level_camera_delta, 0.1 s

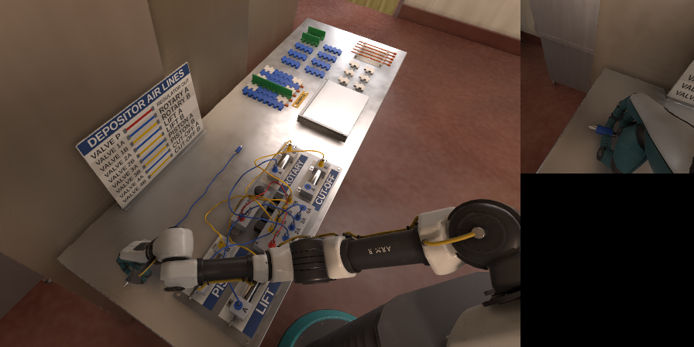R -285 818 229, -21 92 -34, -86 -1 51, 1, tips 18 34 106, 18 58 108, 7 43 66, -10 39 59, -21 39 53. Base. Camera 1688, 6 81 58, 100 -7 0

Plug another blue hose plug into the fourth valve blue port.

R508441496513483512499t501502499i501496498m500500498r500501498l500501498 B500500500
